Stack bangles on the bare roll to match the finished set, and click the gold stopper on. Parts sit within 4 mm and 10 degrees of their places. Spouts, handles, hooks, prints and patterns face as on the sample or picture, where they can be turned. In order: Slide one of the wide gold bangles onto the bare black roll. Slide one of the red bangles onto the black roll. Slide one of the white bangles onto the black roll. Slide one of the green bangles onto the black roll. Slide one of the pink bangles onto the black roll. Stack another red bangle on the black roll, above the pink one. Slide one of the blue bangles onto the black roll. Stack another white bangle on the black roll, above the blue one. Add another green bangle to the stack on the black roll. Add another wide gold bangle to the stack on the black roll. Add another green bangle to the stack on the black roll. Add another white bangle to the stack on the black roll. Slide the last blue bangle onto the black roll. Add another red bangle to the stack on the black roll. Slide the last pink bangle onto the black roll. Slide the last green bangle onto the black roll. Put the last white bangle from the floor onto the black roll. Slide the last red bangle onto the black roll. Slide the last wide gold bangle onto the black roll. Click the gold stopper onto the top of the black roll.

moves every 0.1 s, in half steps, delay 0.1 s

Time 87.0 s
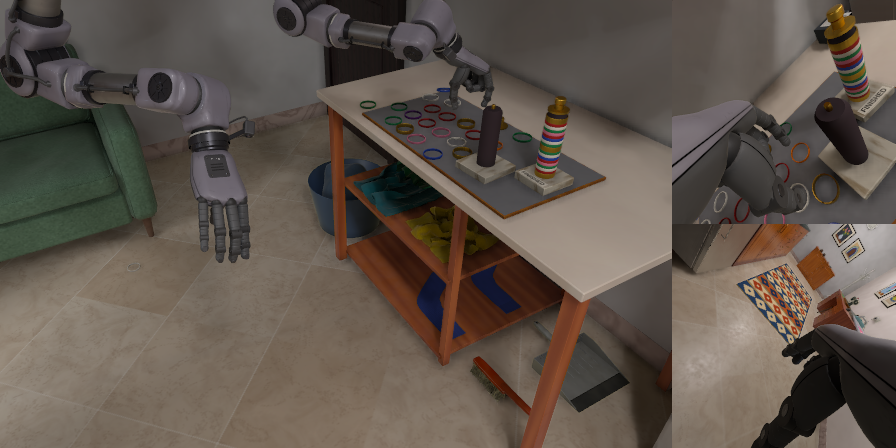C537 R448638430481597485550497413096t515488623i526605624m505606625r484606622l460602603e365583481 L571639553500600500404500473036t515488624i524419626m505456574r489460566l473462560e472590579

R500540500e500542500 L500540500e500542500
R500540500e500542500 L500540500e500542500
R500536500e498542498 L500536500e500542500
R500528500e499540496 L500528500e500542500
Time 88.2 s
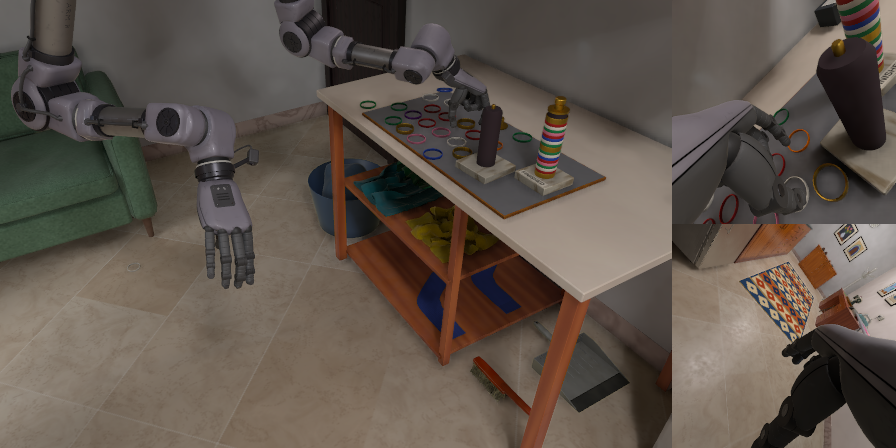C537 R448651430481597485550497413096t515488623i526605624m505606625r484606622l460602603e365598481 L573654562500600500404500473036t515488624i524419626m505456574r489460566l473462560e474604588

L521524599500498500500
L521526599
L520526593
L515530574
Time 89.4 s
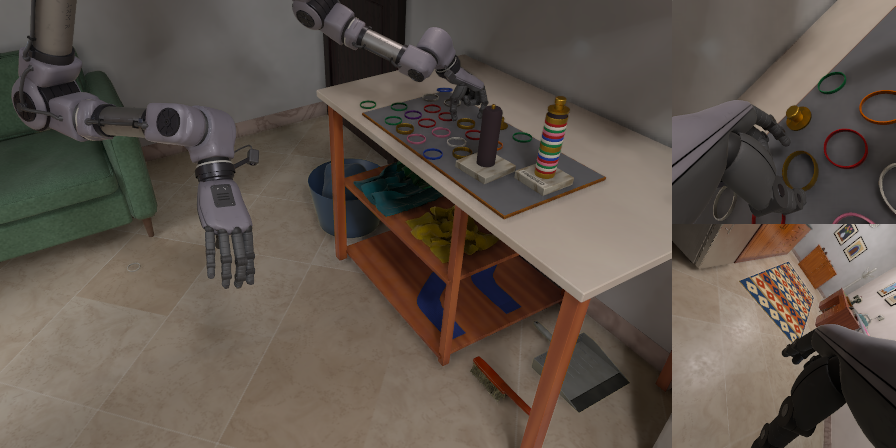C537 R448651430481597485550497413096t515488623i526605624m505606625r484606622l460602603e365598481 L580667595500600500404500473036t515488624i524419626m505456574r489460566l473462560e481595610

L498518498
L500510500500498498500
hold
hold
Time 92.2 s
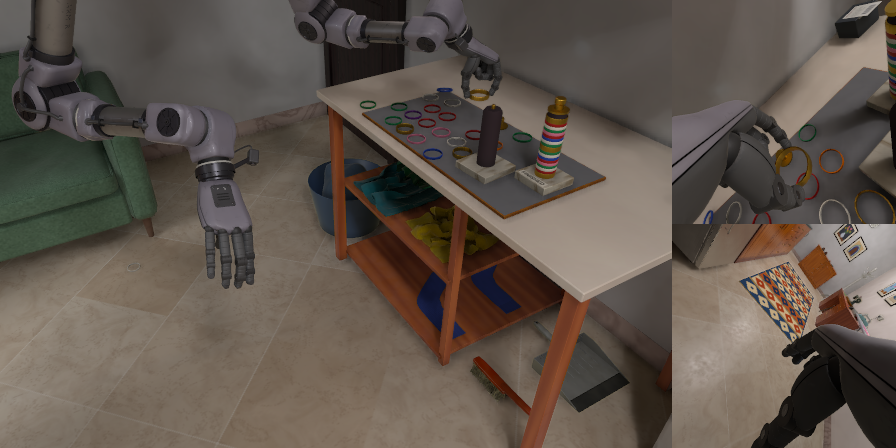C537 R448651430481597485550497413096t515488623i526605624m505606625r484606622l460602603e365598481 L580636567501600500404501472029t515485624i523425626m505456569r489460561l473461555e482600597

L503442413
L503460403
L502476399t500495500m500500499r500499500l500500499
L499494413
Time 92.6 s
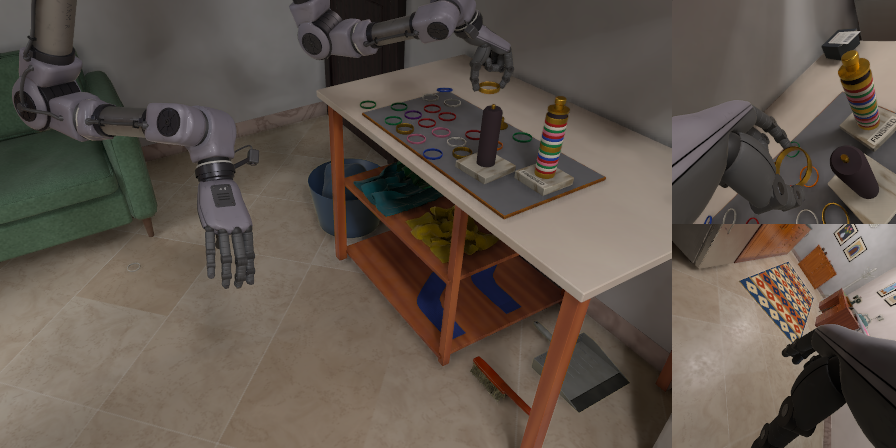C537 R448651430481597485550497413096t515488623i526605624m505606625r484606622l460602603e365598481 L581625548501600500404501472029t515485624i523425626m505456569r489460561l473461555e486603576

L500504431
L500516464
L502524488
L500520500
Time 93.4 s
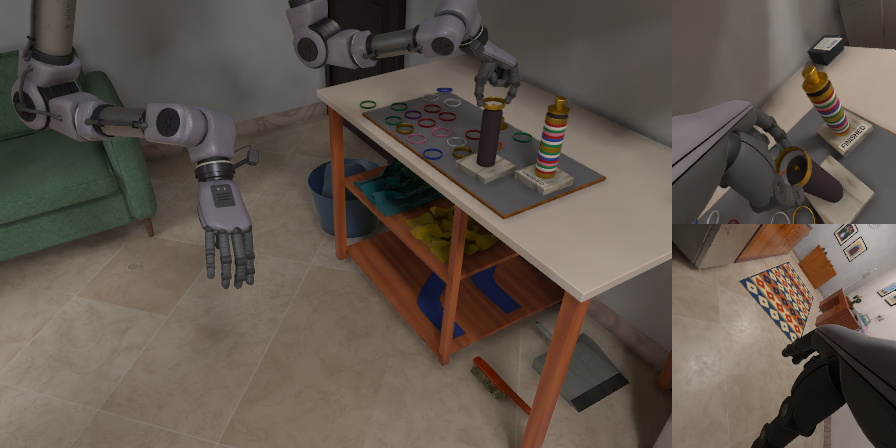C537 R448651430481597485550497413096t515488623i526605624m505606625r484606622l460602603e365598481 L581629536501600500404501472029t514485625i523425626m505456568r488459561l473461555e484602560

L502520502490502500500t501493499i500506499m500500499r500500499
L499526504478500498500t501492499i500507499m500500498r500500498l500500499
L499524506468500494500l500499499
L499522508463500493500r500499498
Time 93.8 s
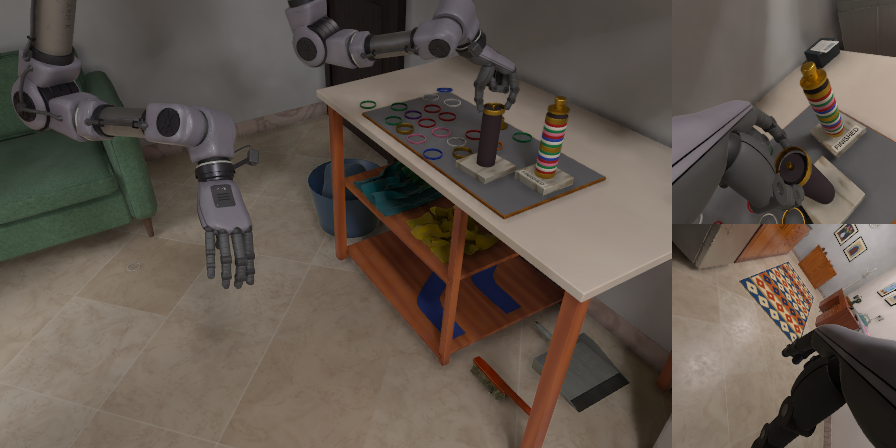C537 R448651429481597485550497413096t515488623i526605624m505606625r484606622l460602603e365598481 L581633536502599489404499472029t514484624i523425625m505456567r488459560l473461554e483603565

L499520508463498493500
L499520506463498493500
L499520506463498491500
L499522508461498491500
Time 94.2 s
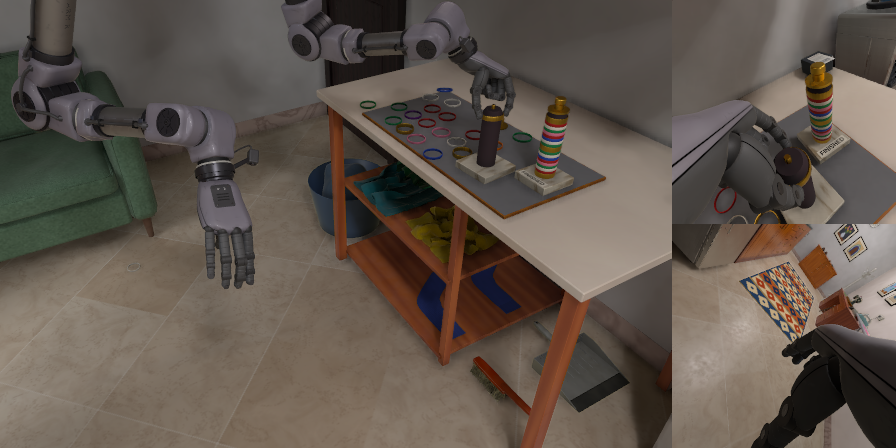C537 R448651430481597485550497413096t515488623i526605624m505606625r484606622l460602603e365598481 L581637537507593463404496472028t514484624i523425625m505456566r488458558l472461553e480604578

L499526506461498493500
L499538504467498494500
L499552504474498495500
L500560502
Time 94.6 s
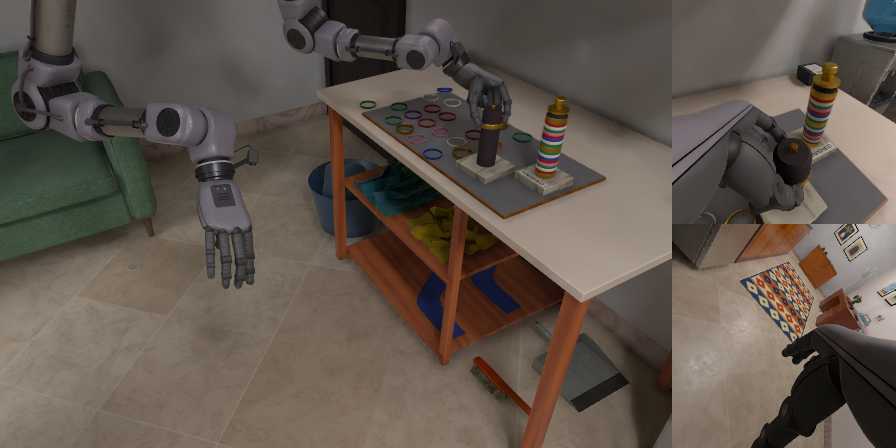C537 R448651430481597485550497413096t515488623i526605624m505606625r484606622l460602603e365598481 L581643537511580441404493472028t514484624i523425625m505456566r488458558l472461553e476603590

L500558502
L500558500
L500558500500500500500
L500558500
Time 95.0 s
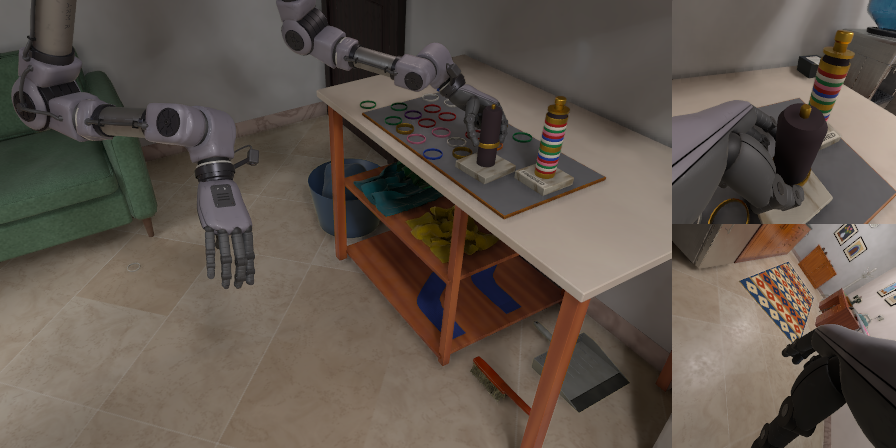C537 R448651430481597485550497413096t515488623i526605624m505606625r484606622l460602603e365598481 L581656537512578438404493472028t514484624i523425625m505456566r488458558l472461553e475603588

L500554500
L500540500
L500520500
L500508500
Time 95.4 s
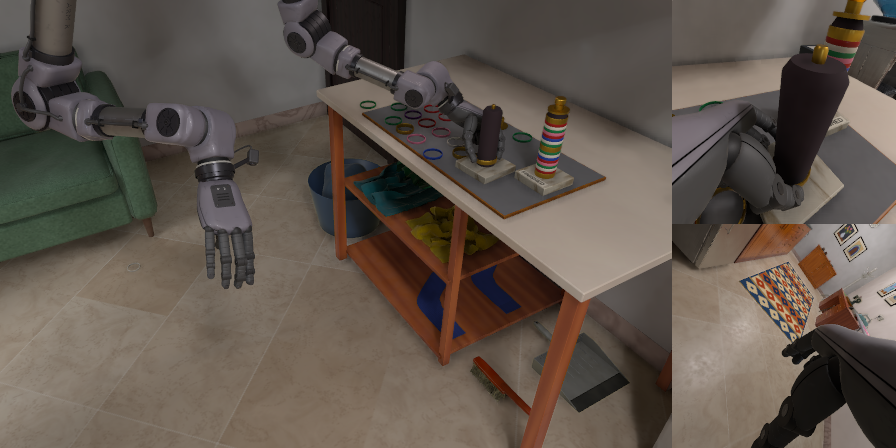C537 R448651430481597485550497413096t515488623i526605624m505606625r484606622l460602603e365598481 L581665537512577438404493473028t514484624i523425625m505456566r488458558l472461553e476604584

hold
hold
hold
L500502502t501496500i500503500
L499500506t500501500i500501500
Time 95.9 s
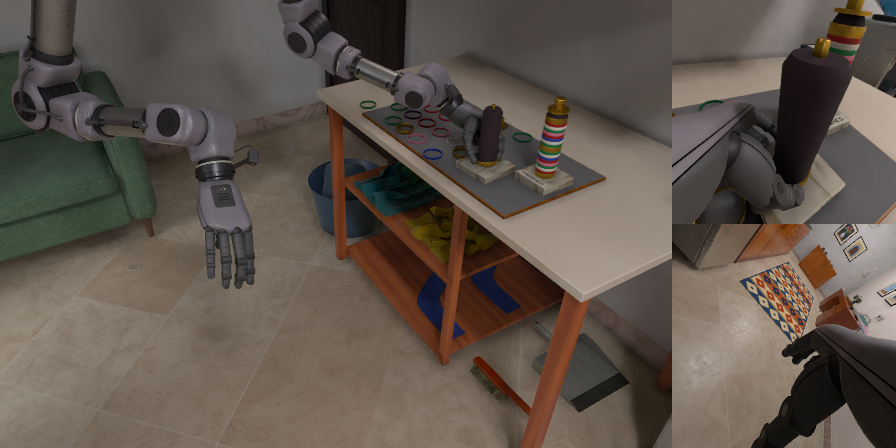C537 R448651430481597485550497413096t515488623i526605624m505606625r484606622l460602603e365598481 L581666537512577438404493472028t514484624i523425625m505456566r488458558l472461553e477604584

L492492521i500499500
L484482542502500498500
L474478568508500499500t500501500i500499500
L464478587516502503500t500503500i500496500m500500503r500501503l500501502
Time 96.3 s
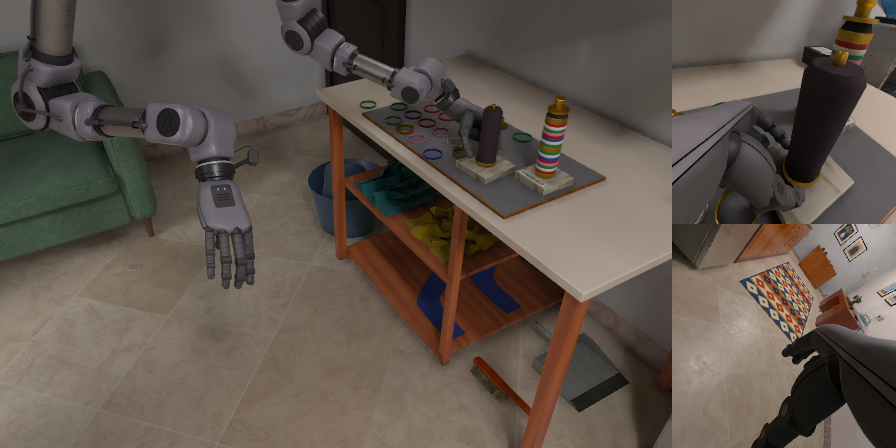C537 R448651429481597485550497413096t515488623i526605624m505606625r484606622l460602603e365598481 L579664543512578439404493472030t514485624i523424626m505456566r488458558l472461553e475603589

L459484594524502504500t500504500i500495500m500500505r500501505l500501504
L457492596532502506500m500500506r500501505l500501504
L454498600535502506500m500500505r500501505l500501504
L454500600535502506500
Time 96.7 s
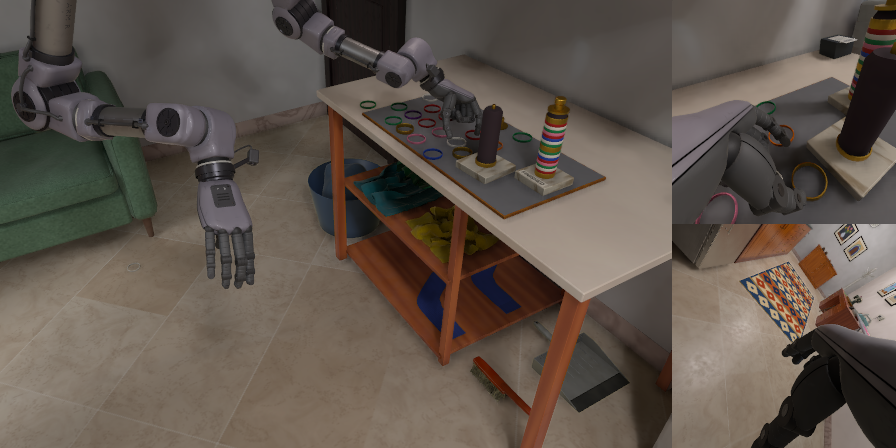C537 R448651430481597485550497413096t515488623i526605624m505606625r484606622l460602603e365598481 L570661564509589455404496472036t514489624i524419626m505457572r489459563l473462557e468599606

L456500598535502506500t501500500
L456500598537500509500m500500501
L457504596537500509500
L460508588535500506500
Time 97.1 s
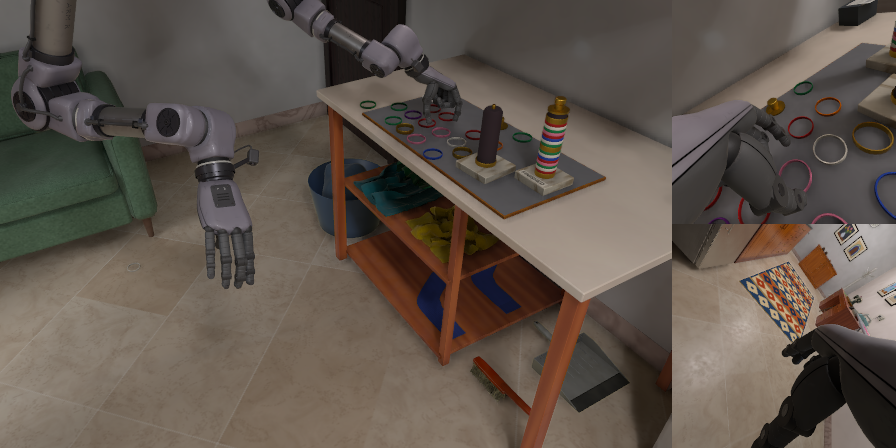C537 R448651430481597485550497413096t515488623i526605624m505606625r484606622l460602603e365598481 L560661585504598479404498472036t515489624i524419626m505457574r489460565l473462559e463591620

L467514569532502506500
L478520543524500504500
L491516519512500502500
hold
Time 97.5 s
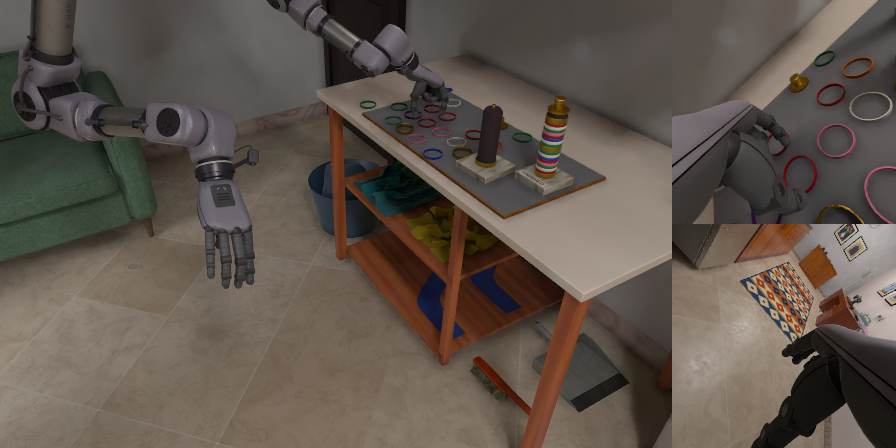C537 R448651430481597485550497413096t515488623i526605624m505606625r484606622l460602603e365598481 L554665599501600499404500472036t515489624i524419626m505457574r489460565l473462559e460587625

L500500502502500500500
hold
hold
hold
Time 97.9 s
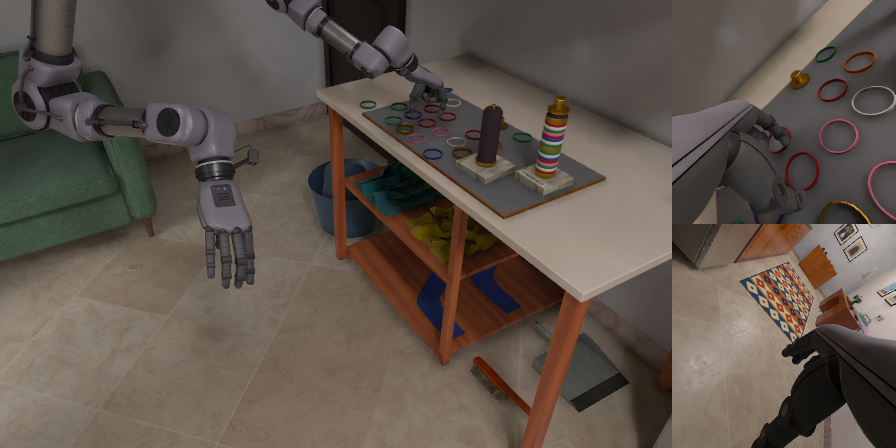C537 R448651430481597485550497413096t515488623i526605624m505606625r484606622l460602603e365598481 L554665599500600500404500472036t515489624i524419626m505457574r489460565l473462559e460588625

hold
L500516500
L500530500
L500530498
L500518500
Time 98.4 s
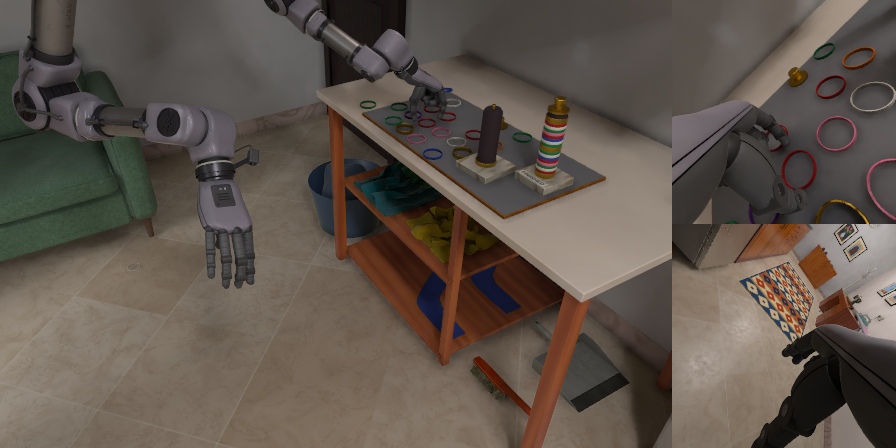C537 R448651430481597485550497413096t515488623i526605624m505606625r484606622l460602603e365598481 L554668599500600500404500472036t515489624i524419626m505457574r489460565l473462559e460590623

hold
Lt500499500i500499500
hold
hold
L500504502500500500500t500497500i500503500
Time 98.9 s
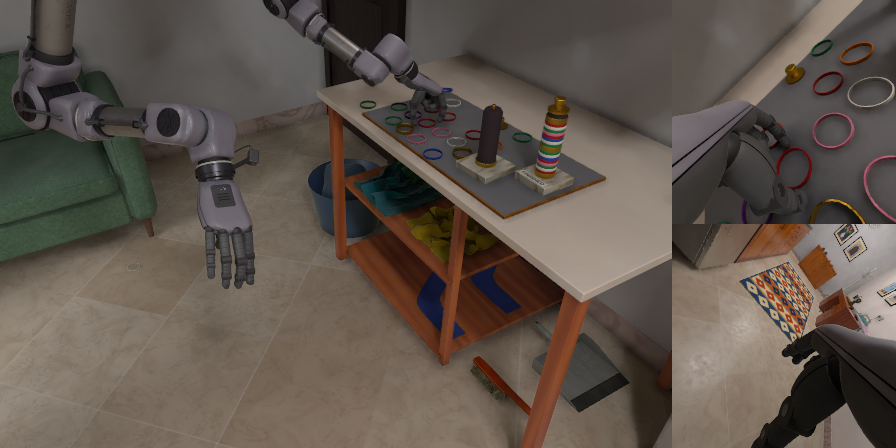C537 R448651430481597485550497413096t515488623i526605624m505606625r484606622l460602603e365598481 L554670599500600500404500472037t515490624i524420625m505457574r489460565l473462559e460590621

L500502502t500493500i500505500
Lt500490500
Lt500489500i500505500
Li500505500
Lt500496500i500505500
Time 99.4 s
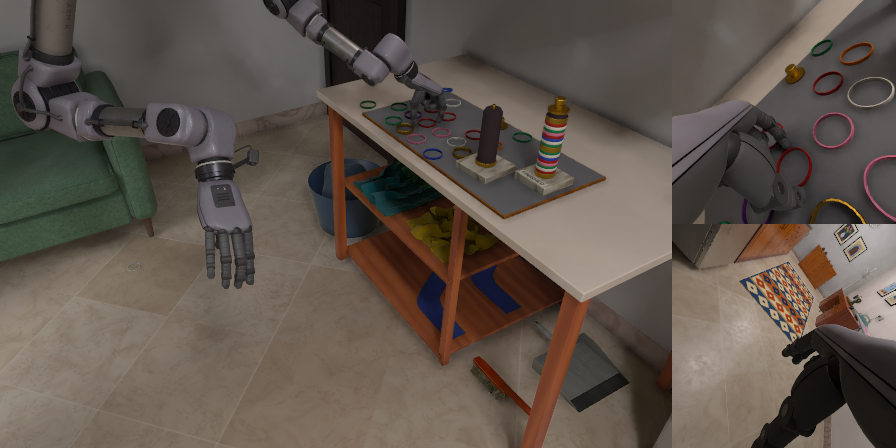C537 R448651430481597485550497413096t515488623i526605624m505606625r484606622l460602603e365598481 L554670599500600500404500472031t515486625i523424626m505457574r489460565l473462559e460590622

Lt500496500i500505500
Lt500497499i500504499m500500499
Lt501495499m500500497r500500498l500500498
L498502502t501494499i500504499r500500497
L498498502m500500497l500500497
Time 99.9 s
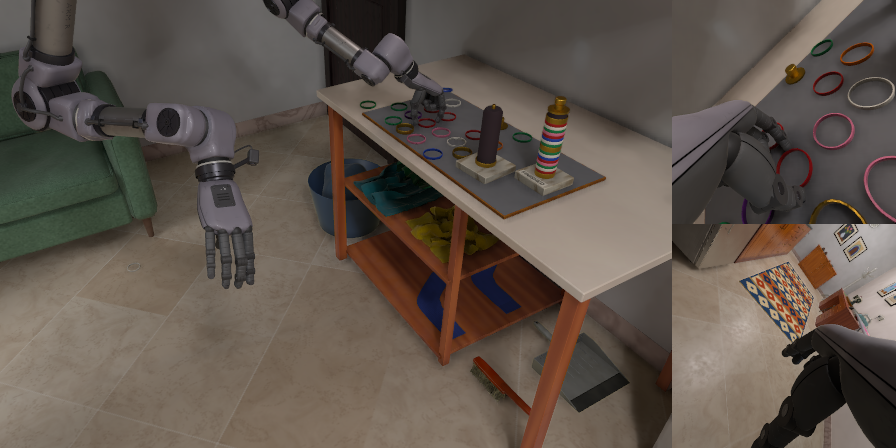C537 R448651430481597485550497413096t515488623i526605624m505606625r484606622l460602603e365598481 L554670599500600500404500472030t515486624i523426625m505457573r489460565l473462559e460590622

L500494500t500494500m500500497r500500497
L500490500
L500488500m500500498r500499498l500499499
L500492500
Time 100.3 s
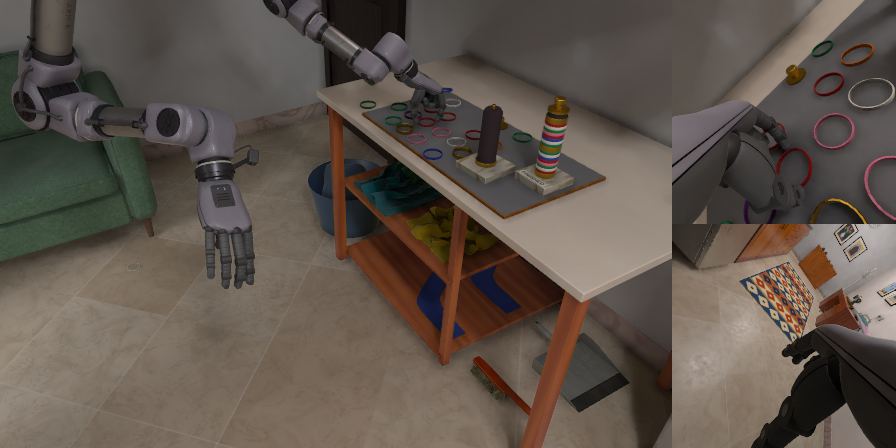C537 R448651430481597485550497413096t515488623i526605624m505606625r484606622l460602603e365598481 L554669599500600500404500472028t515484625i523426625m505457569r489460561l473462556e460590622

L500496500
hold
hold
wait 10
L503480496
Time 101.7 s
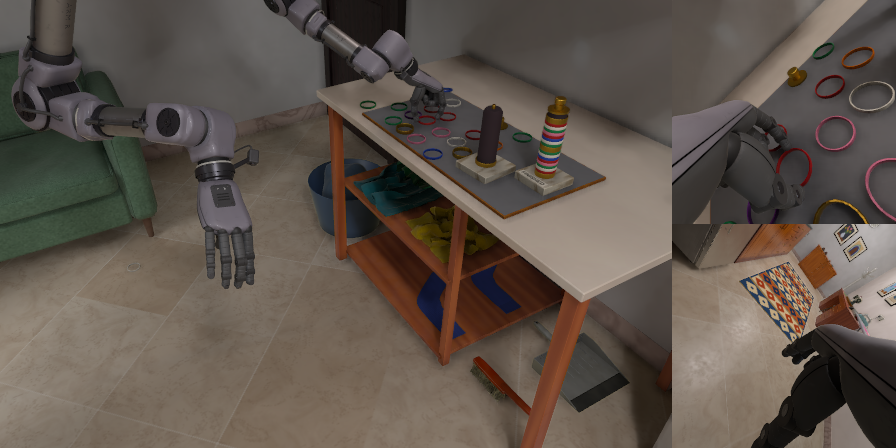C537 R448651430481597485550497413096t515488623i526605624m505606625r484606622l460602603e365598481 L554668599500600500404500472028t515484625i523426625m505457568r488459560l473461555e460589623

L506458489
L518442465
L530436436
L537434417
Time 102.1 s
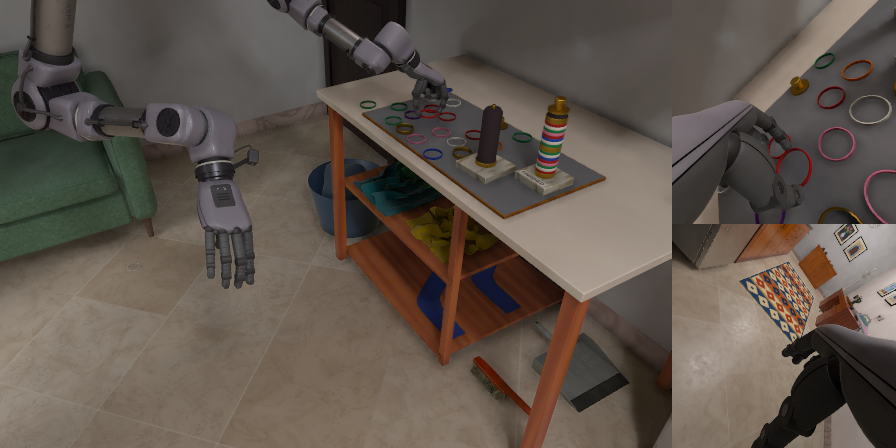C537 R448651430481597485550497413096t515488623i526605624m505606625r484606622l460602603e365598481 L555660596500600500404500472028t515484625i523426625m505457568r488459560l473461555e461588625

L540434412
L540436414
L539436416
L539436418
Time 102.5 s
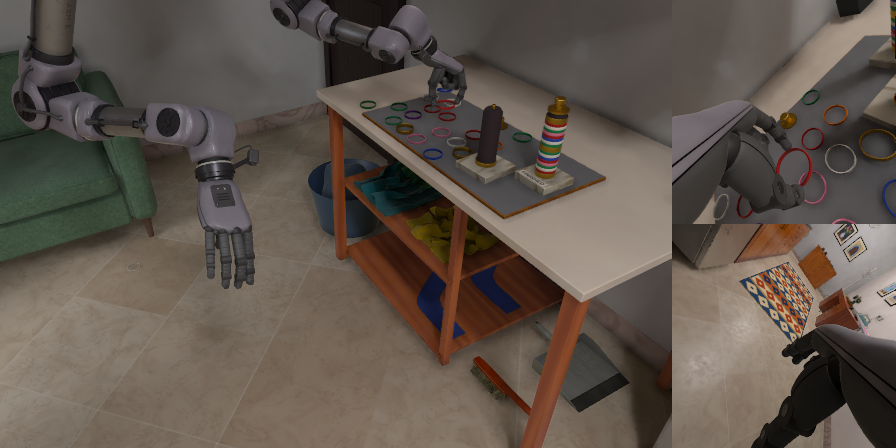C537 R448651430481597485550497413096t515488623i526605624m505606625r484606622l460602603e365598481 L563647579500600500404500472028t515484625i523426625m505457568r488459560l473461555e467596611

L539436416
L540436414
L540442412
L543454408
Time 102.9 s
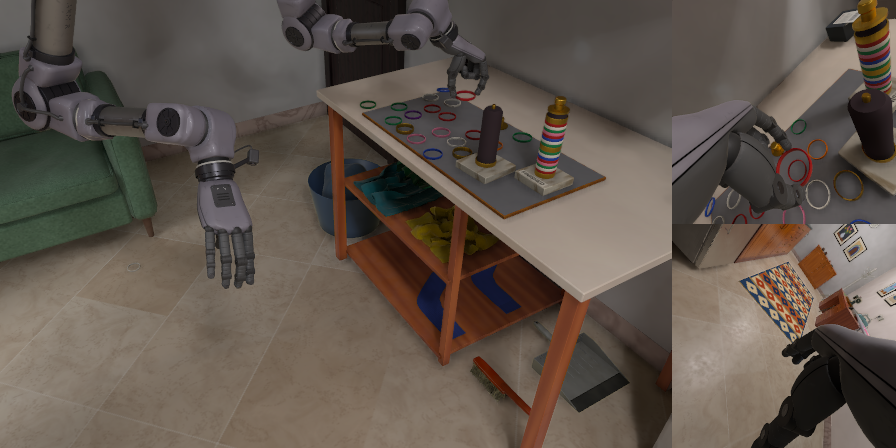C537 R448651430481597485550497413096t515488623i526605624m505606625r484606622l460602603e365598481 L571633561500600500404500472028t515484625i523426625m505457568r488459560l473461555e476603590

L543468406
L537486415
L531500430
L519516463
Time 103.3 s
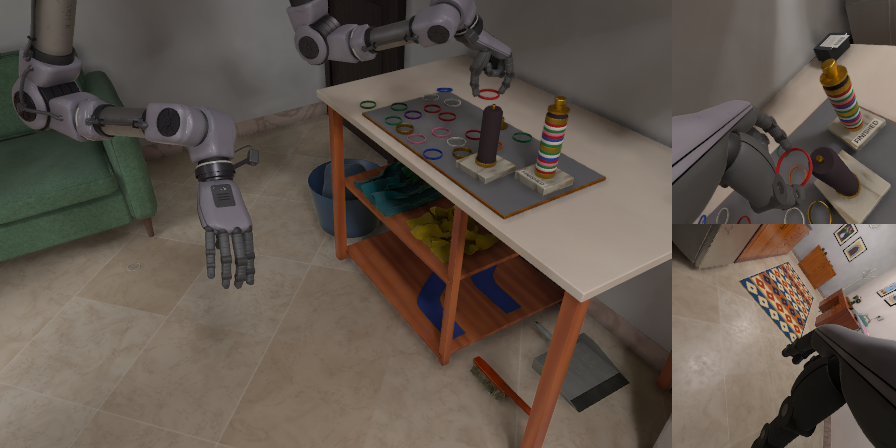C537 R448651429481597485550496413096t515488623i526605624m505606625r484606622l460602603e365598481 L580626542500600500404500472028t515484625i523426625m505457568r488459560l473461555e485603566

L510526490
L504530503
L502524502
L500512500
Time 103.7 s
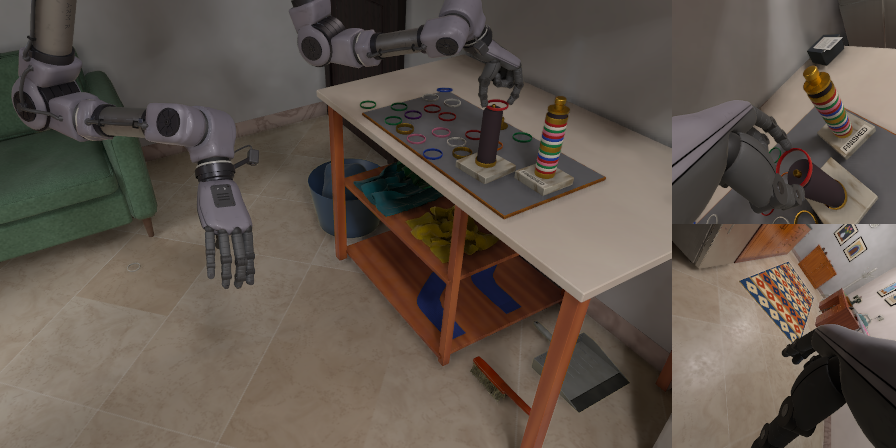C537 R448651430481597485550497413096t515488623i526605624m505606625r484606622l460602603e365598481 L583630537500600500404500472028t515484625i523426625m505457568r488459560l473461555e486602561

L498504500t502496500
L492494499
L486490498
L483492495t500495499i500504500
